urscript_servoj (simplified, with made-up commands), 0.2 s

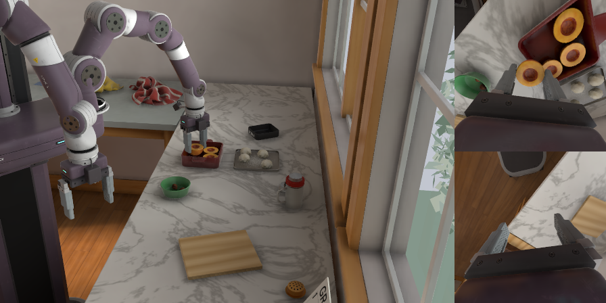R joints -36 32 10 114 0 24 36, 349 22 220, 0 0 -100, 0 100 0, 94. L joints 89 34 58 60 1 27 -96, 66 595 89, 1 0 -100, 10 99 0, 55. Torso joints 785. Base. Camera 1293 -438 854, -64 63 -44, 69 72 1
right: servoj([-0.6265, 0.5538, 0.1826, 1.9910, 0.0029, 0.4150, 0.6238])
right: rq_move(0)
left: servoj([1.5611, 0.6015, 1.0071, 1.0521, 0.0194, 0.4765, -1.6789])
left: rq_move(107)
set_torso([0.785])
set_base([0.000, 0.000, 0.0000])

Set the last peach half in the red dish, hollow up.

right: servoj([-0.6259, 0.5539, 0.1827, 1.9910, 0.0018, 0.4150, 0.6242])
left: servoj([1.6238, 0.6793, 0.9501, 0.9812, 0.0033, 0.5210, -1.7277])
left: rq_move(109)
set_base([0.000, 0.000, -0.0001])
